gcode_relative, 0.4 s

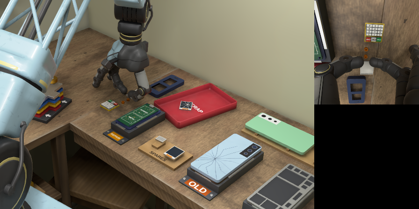R 754 251 22, 1 7 -100, 15 99 7, 11, tips 0 -18 158, 30 103 172, 0 16 161, -30 105 171. Camera -268 -545 806, 70 47 -53, 57 -82 2

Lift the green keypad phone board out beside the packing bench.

G91 G1 X0.1 Y0.1 Z11.8 A0.0 B0.0 C0.0 S17.6
M100 (thumb) 0.0 -4.8 -0.1
M100 (index) 0.0 11.1 -9.2
M100 (middle) 0.0 4.8 0.1
M100 (ring) 0.0 7.8 -5.6
